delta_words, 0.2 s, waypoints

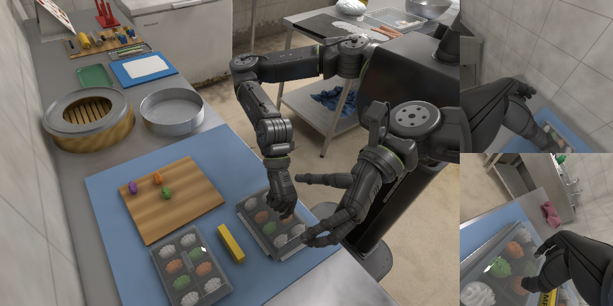R 120 597 376, -28 95 -16, 53 1 -85, 26, tips 12 13 105, 13 65 105, 6 38 53, -8 36 47, -18 35 43. L 116 356 230, -87 48 11, 5 -14 99, 81, tips 13 10 103, 18 -89 104, 3 -90 105, -11 -90 102, -24 -88 86. Camera 671, 0 72 70, 100 0 0

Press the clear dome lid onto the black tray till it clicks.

R right 1 down 2 away 1 close 15t500512498i501488498r500500500l500500500 L right 0 tipaway 0
